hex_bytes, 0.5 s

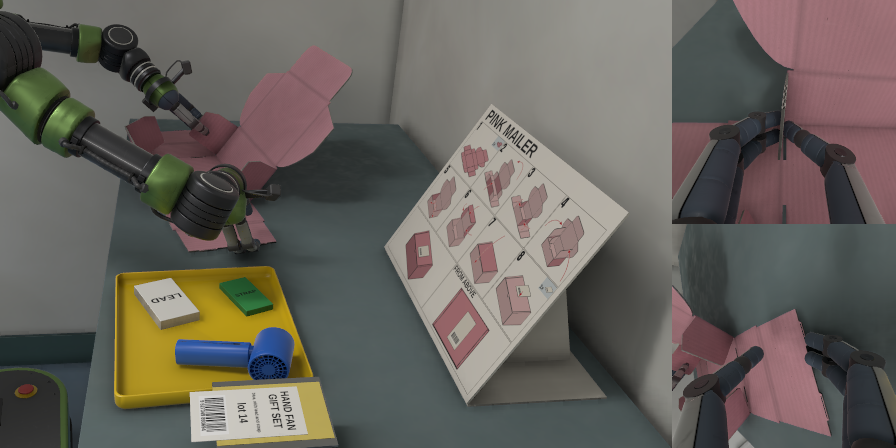R -102 549 1133, 23 74 64, 14 62 -77, 45, tips 0 -31 146, 12 31 147, -12 30 146. L -241 520 1529, 69 69 23, 34 -3 -94, 0, tips 0 5 144, 12 -9 145, -12 -8 147. Base. Camera 584, 4 43 90, 100 -9 0

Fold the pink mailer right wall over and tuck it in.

83D725749800800800A4B8008008008008008008008008008018057FF800800800FFF800800800800800800800800800800800800
